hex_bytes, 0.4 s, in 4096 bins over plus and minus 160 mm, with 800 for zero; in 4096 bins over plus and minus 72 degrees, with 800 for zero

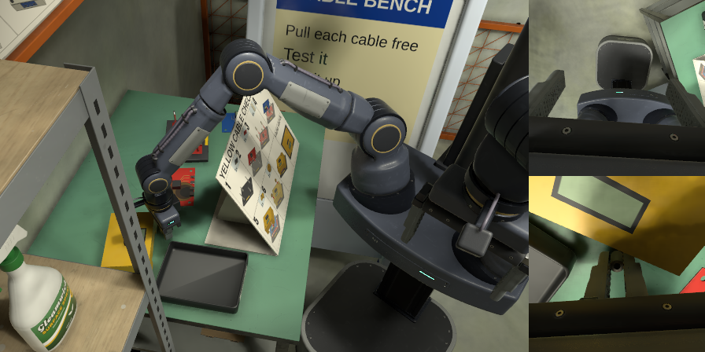R -217 968 673, 0 100 0, -57 0 82, 13. L 252 477 299, 0 100 0, -75 0 66, 110. Base. Camera 987, 3 74 67, 100 -4 0

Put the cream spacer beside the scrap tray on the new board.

7F98077B3800800800FFF800800800800800800000800800800
